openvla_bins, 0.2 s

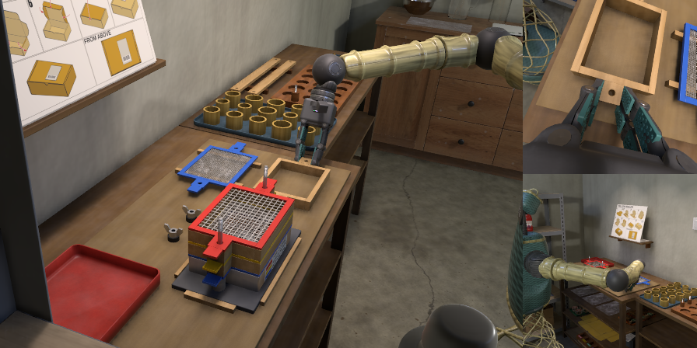R 121 -44 1426, -24 97 -1, -93 -22 29, 31. Base. Camera 675, 6 -88 -48

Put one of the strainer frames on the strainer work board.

128 128 128 129 128 127 49 128 128 128
